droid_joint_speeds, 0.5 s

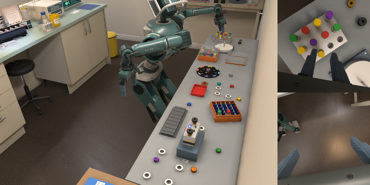R joints 121 27 69 110 62 86 40, 57 -590 192, 0 0 -100, 0 -100 0, 110. L joints 101 104 -91 93 77 -84 33, 327 663 108, 23 23 -95, 71 -71 0, 29. Torso joints 343. Base. Camera 618 -1586 915, -38 75 -55, 90 42 -5

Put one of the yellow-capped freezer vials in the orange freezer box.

[0.00, 0.00, 0.00, 0.00, 0.00, 0.00, 0.00, 0.00, -0.10, 0.04, -0.15, 0.03, 0.00, 0.24, 0.06, 0.74, 0.000, 0.000, 0.000, 0.000]
